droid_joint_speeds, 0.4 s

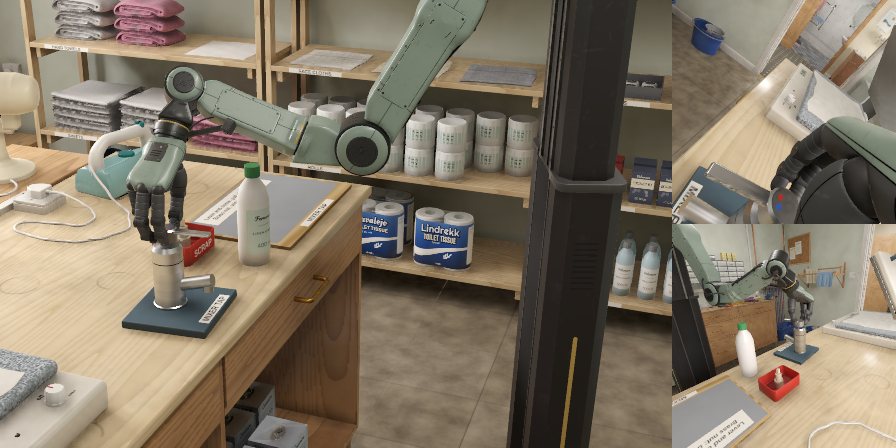R joints 4 22 90 37 -98 -63, 625 88 163, 0 2 -100, 37 93 2, 32, tips 19 29 148, 30 80 150, 7 79 149, -14 52 67. Torso joints 803. Camera 306 1645 850, 1 -92 -40, -100 -1 1

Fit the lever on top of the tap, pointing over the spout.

[0.00, 0.01, 0.02, 0.00, -0.02, 0.01, 0.70, 0.002, -0.007, -0.002, 0.001, 0.008, 0.001, 0.000, 0.008, 0.001, 0.000, 0.000, 0.000, 0.000]
